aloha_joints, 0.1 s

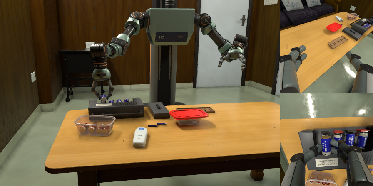R joints 50 27 43 19 -97 -110, 605 -482 90, -1 5 -100, -2 100 5, 18, tips 0 -18 145, 12 17 146, -12 17 146. L joints 2 42 121 64 -60 71, 540 237 224, 63 -53 -56, -64 -77 0, 106, tips 0 62 145, 12 -61 147, -12 -61 147. Torso joints 383. Base. Camera 1864 -473 420, -96 14 -24, 14 99 0
[0.028, 0.734, 2.107, 1.120, -1.053, 1.236, 0.84, 0.000, 0.062, 0.145, 0.012, -0.061, 0.147, -0.012, -0.061, 0.147, 0.875, 0.463, 0.743, 0.339, -1.692, -1.924, 0.15, 0.000, -0.018, 0.145, 0.012, 0.017, 0.146, -0.012, 0.017, 0.146, 0.383, 0.000, 0.000, 0.000]

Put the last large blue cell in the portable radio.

[0.028, 0.734, 2.107, 1.119, -1.053, 1.236, 0.84, 0.000, 0.062, 0.145, 0.012, -0.061, 0.146, -0.012, -0.061, 0.147, 0.885, 0.457, 0.712, 0.326, -1.673, -1.934, 0.03, 0.000, 0.007, 0.132, 0.012, -0.002, 0.138, -0.012, -0.003, 0.138, 0.383, 0.000, 0.000, 0.000]
